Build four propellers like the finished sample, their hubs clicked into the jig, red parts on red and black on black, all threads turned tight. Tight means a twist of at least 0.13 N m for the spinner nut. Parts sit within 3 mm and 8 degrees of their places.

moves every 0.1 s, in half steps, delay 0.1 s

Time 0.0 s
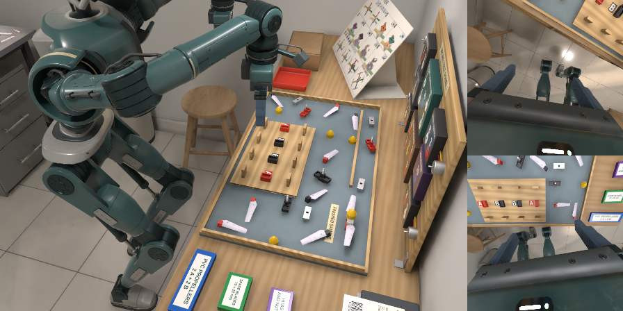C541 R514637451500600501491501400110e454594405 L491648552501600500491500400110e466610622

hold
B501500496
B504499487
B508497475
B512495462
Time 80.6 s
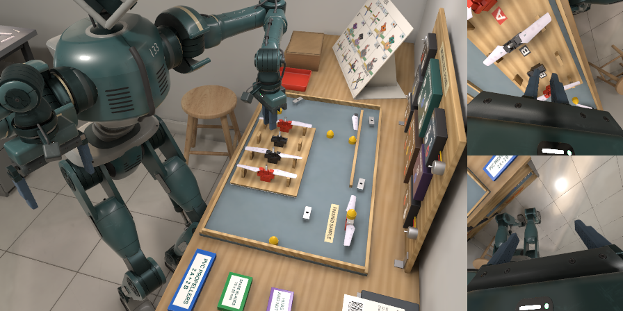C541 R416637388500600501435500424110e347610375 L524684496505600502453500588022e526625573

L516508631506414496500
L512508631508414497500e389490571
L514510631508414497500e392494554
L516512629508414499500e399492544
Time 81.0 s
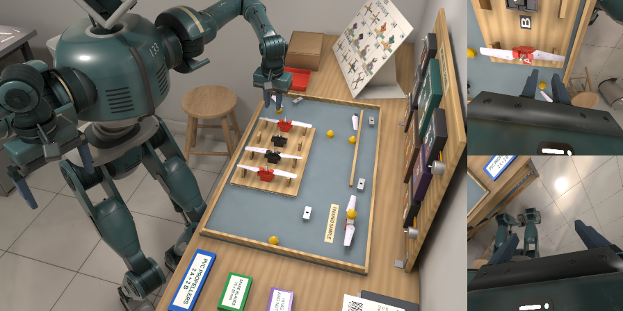C541 R416637388500600501435500424110e347610375 L529686527504599511407500536027e502622592

L516514629508414499500e414488529
L515518617508426501500e431492521
L514524599506446502500
L510528571504468500500
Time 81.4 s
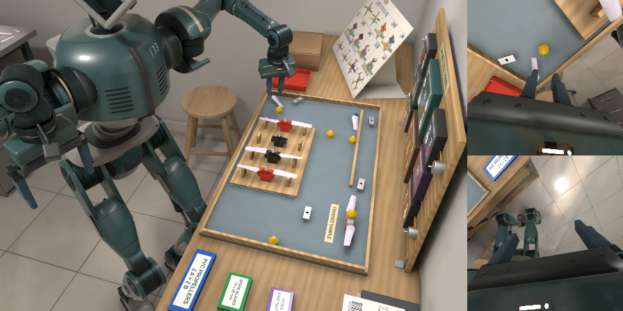C541 R416637388500600500435500424110e347610375 L532689554496599516403500477027e484620599

L505528540502486500500
L503522516
L502512504
hold
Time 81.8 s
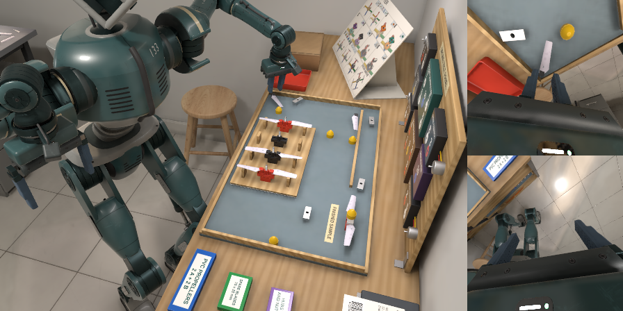C541 R416637388500600500435500424110e347610375 L533694564493598516407500463027e480619600

hold
hold
L500518500
L500536500500500498500
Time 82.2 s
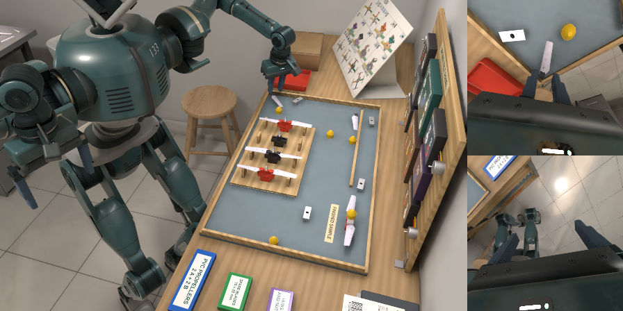C541 R416637388500600500435500424110e347610375 L533695564494598517407500463027e480619600

L502544500e514510497
L502538500
L500522500
hold
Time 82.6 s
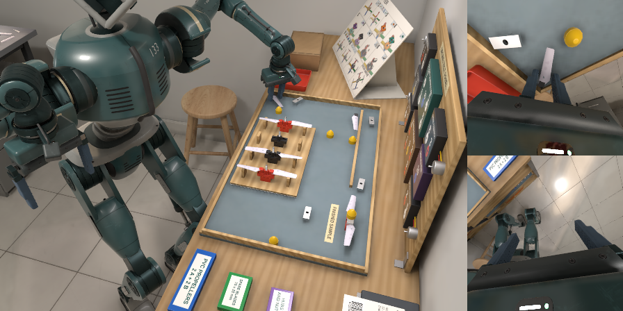C541 R416637388500600500435500424110e347610375 L534703564494598517407501463027e483621600

L500500500
L500500500500500500488
hold
hold
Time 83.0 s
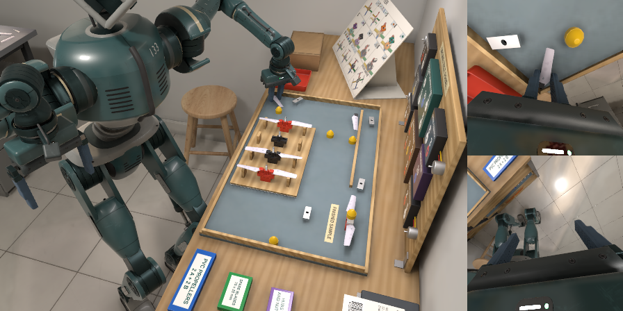C541 R416637388500600500435500424110e347610375 L534704564494598517407501463020e483620600

hold
hold
L500500500500500500495
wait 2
L500480496
L501458486500496500500
L504442452498482498500
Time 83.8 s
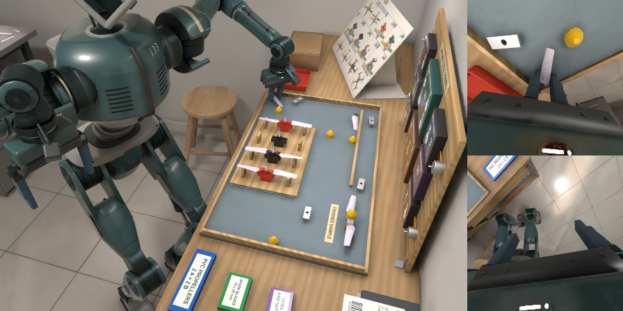C541 R416637388500600500435500424110e347610375 L534702564494598517407501463019e483620600

L505438413494466496500e539516489
L507446383492456497500e565522481
L508458371492452495500e586522471
L510470365492450495500
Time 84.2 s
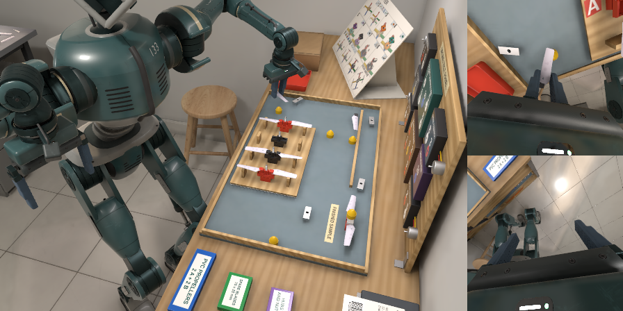C541 R416637388500600500435500424110e347610375 L535690548494599512417501444019e489622598

L511476363491450493500
L511482361493448492500
L511484363493448490500
L512490369493452490500
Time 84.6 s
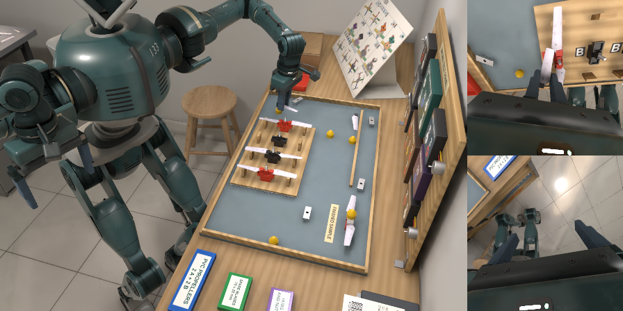C541 R416637388500600500435500424110e347610375 L537685519496600504442501419019e511624587

L511498383495460492500
L509514413498472494500
L506530445498486496500
L502538476
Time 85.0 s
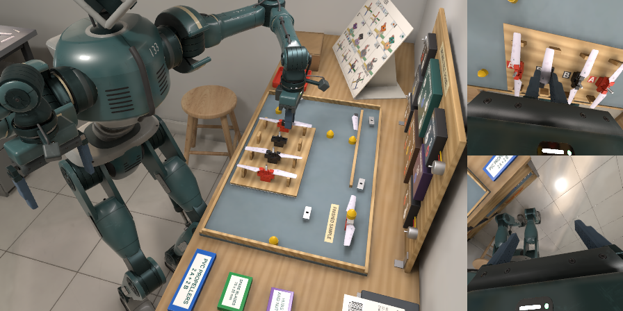C541 R416637388500600500435500424110e347610375 L538683496500600501465501406019e529625569

L501536492
L500522500
L500508502
hold
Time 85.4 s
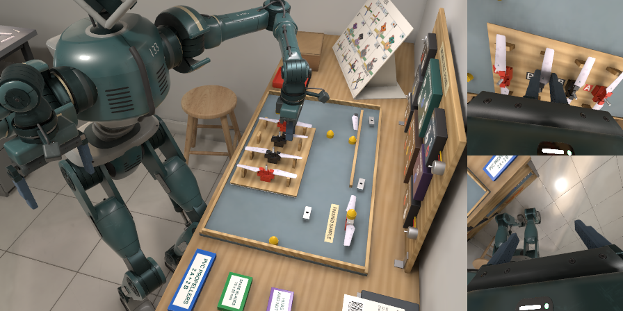C541 R416637388500600500435500424110e347610375 L539691491501600500469500405019e531626566

hold
L500506502
L500510502500498500500
L500514502
